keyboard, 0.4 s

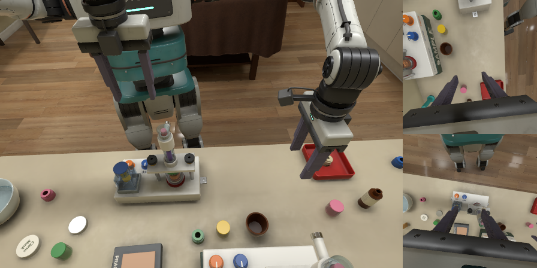R -169 326 411, 0 100 0, 100 0 3, 70. L 228 466 309, 0 100 0, -2 0 100, 72. Base. Camera 663, -3 76 65, 100 4 0

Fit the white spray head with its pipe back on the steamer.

esc
